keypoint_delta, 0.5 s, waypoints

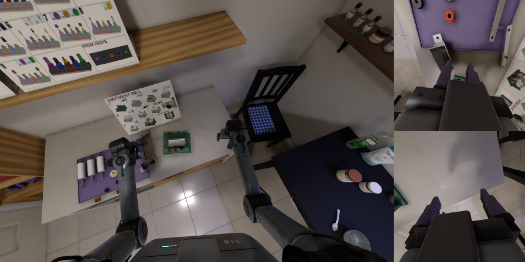R 189 823 265, 0 100 0, 100 0 6, 94. L -360 810 158, 0 100 0, -21 0 98, 35. Base. Camera 940, 0 93 36, 100 0 0

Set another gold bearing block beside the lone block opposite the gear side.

R500500500 L366523368495499498507499501 B500500500
